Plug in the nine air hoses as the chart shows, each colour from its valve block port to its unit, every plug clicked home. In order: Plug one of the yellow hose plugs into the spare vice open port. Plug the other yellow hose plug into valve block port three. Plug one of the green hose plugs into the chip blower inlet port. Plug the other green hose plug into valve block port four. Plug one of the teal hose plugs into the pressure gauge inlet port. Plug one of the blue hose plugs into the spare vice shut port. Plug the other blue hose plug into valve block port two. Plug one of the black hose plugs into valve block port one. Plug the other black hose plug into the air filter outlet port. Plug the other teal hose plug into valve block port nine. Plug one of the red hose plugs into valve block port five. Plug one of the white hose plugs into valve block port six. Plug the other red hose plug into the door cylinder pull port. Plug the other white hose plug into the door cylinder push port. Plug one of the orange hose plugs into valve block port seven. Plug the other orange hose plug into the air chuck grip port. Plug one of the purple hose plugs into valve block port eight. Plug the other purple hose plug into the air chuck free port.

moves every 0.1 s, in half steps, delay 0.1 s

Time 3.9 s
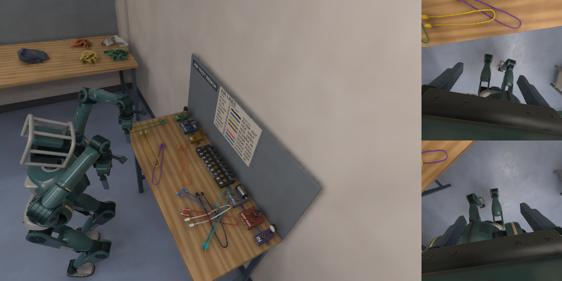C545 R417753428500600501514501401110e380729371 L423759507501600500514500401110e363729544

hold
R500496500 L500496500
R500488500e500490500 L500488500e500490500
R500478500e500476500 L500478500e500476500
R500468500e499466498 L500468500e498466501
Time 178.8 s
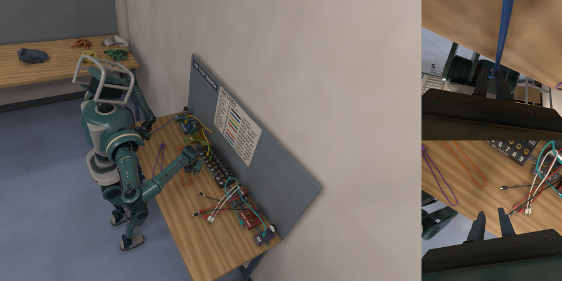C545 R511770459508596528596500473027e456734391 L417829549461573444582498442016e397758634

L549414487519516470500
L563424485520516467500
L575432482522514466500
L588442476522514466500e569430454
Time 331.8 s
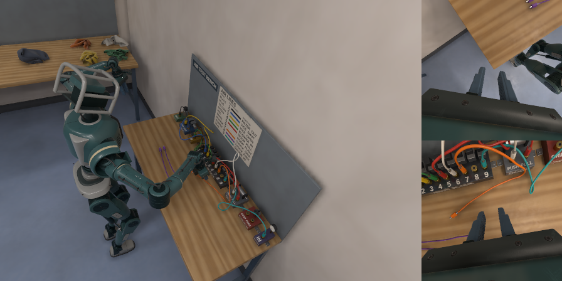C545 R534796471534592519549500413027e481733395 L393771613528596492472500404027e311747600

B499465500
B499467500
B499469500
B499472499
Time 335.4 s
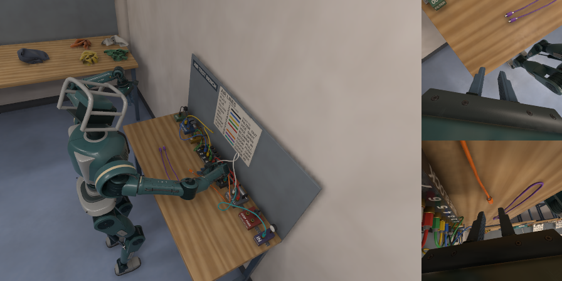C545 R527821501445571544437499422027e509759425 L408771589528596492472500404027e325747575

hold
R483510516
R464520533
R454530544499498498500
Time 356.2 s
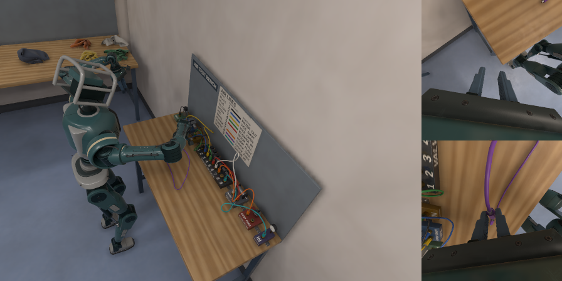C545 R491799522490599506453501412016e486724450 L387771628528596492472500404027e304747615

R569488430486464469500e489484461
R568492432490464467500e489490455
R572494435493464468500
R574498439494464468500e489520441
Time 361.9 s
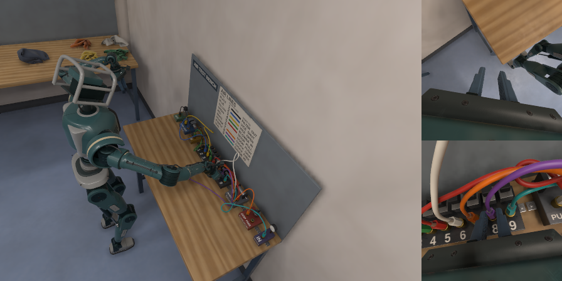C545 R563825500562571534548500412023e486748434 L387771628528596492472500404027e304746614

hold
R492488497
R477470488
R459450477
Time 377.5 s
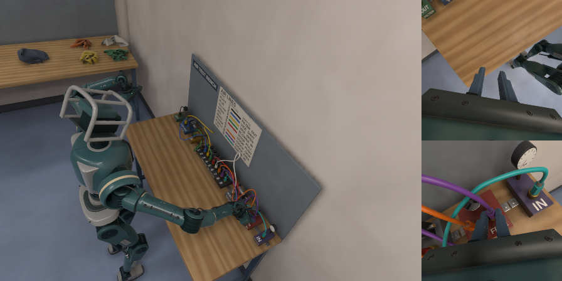C545 R605825427569571513519500402016e515749380 L416771575528596492472500404027e333747562

R500500500500500500500
hold
R491490500
R474472496
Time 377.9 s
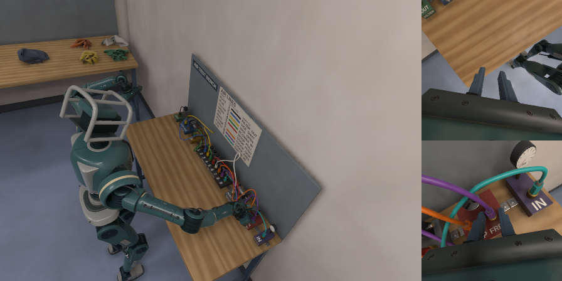C545 R605825426568572513518500402027e515749380 L416771575528596492472500404027e333747562

R455448487
R437430482
R426426476498500510500e464458428 Le498500501
R420430472495500524500
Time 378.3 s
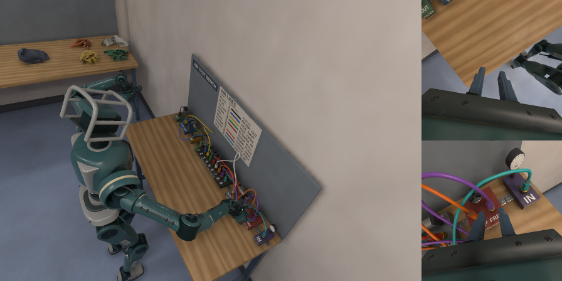C545 R595815424568572513518500402027e510744369 L416771575528596492472500404027e333747562

R415434470493500534528
R407438469491500539500
R409438468492500536540
R414432468494500531540
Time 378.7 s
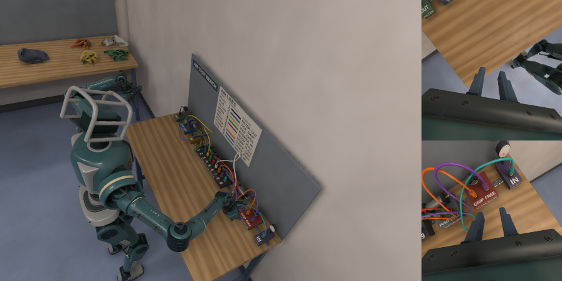C545 R577801418552585510518500402037e502737356 L416771575528596492472500404027e333747562

R430434470495500522540
R453444477496500511540
R474464485500500504540
R489486494501500502538
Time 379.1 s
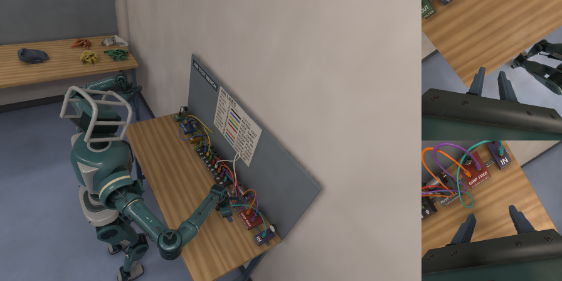C545 R562787412538592507518500402073e496737349 L416771575528596492472500404027e333747562

hold
hold
hold
R500500500
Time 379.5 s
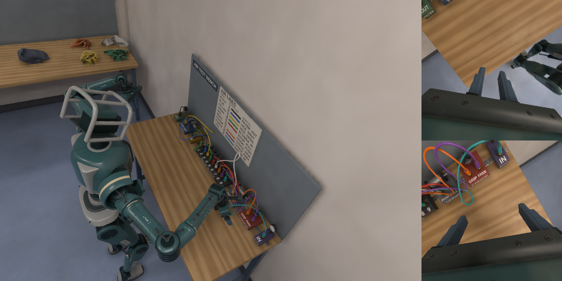C545 R560786411538592507518500402109e495737348 L416771575528596492472500404027e333747562

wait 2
R499498503
hold
R500500500
hold
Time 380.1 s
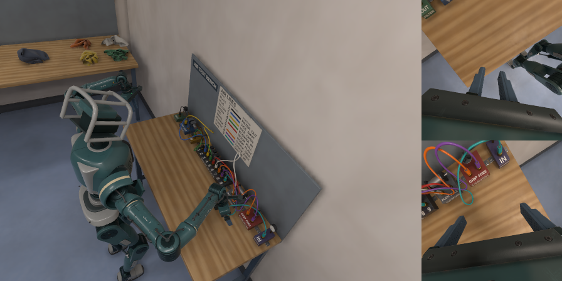C545 R560785411538592507518500402110e495737348 L416771575528596492472500404027e333747562

hold
hold
hold
hold
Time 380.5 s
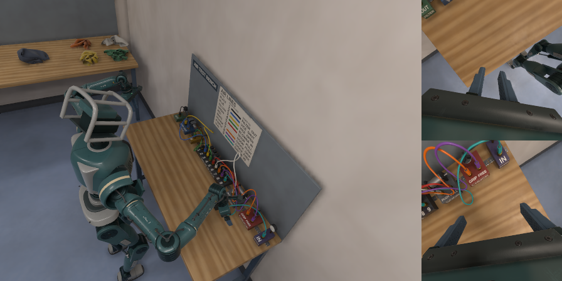C545 R560785411538592507518500402110e495737348 L416771575528596492472500404027e333747562

hold
hold
hold
hold
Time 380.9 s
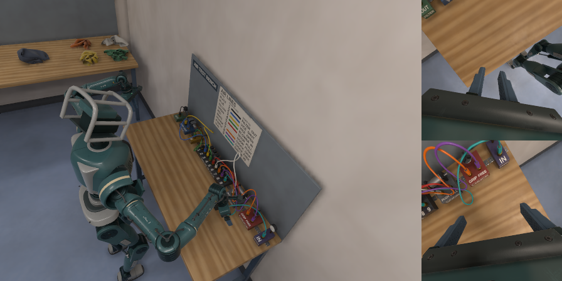C545 R560785411538592507518500402110e495737348 L416771575528596492472500404027e333747562

done
